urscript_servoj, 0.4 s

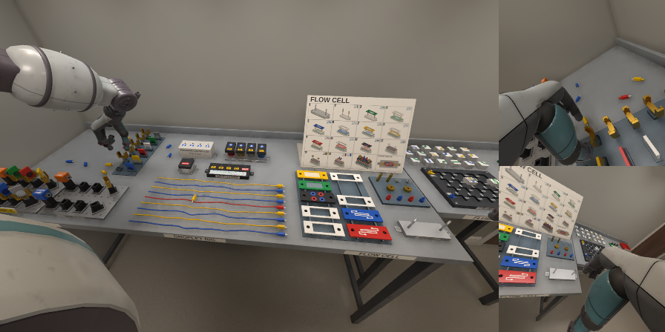R joints 77 54 -36 131 -128 100 -127, 628 -230 223, 0 0 -100, 100 0 0, 119, tips 21 -14 152, 30 130 154, 6 130 155. L joints 25 108 -31 89 78 -79 125, 425 894 96, 0 -1 -100, 57 -82 0, 30, tips 21 -23 153, 22 -93 155, 9 -55 93. Torso joints 454. Base. Head 36 40. Camera 197 50 561, 62 45 -64, 59 -81 0
servoj([1.3375, 0.9419, -0.6280, 2.2837, -2.2358, 1.7425, -2.2114]) # right
rq_move(0) # right
set_thumb([0.021, -0.014, 0.152]) # right
set_index([0.030, 0.130, 0.154]) # right
set_middle([0.006, 0.130, 0.155]) # right
servoj([0.4317, 1.8875, -0.5440, 1.5452, 1.3552, -1.3702, 2.1793]) # left
rq_move(191) # left
set_thumb([0.021, -0.023, 0.153]) # left
set_index([0.022, -0.093, 0.155]) # left
set_middle([0.009, -0.055, 0.093]) # left
set_torso([0.454])
set_base([0.000, 0.000, 0.0000])
set_head([0.6281, 0.6994])

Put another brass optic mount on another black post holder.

servoj([1.3364, 0.9426, -0.6276, 2.2835, -2.2355, 1.7413, -2.2114]) # right
servoj([0.4169, 1.8918, -0.5436, 1.5490, 1.3555, -1.3562, 2.1873]) # left
set_index([0.021, -0.093, 0.154]) # left
set_middle([0.008, -0.054, 0.092]) # left
set_base([0.000, 0.000, 0.0003])
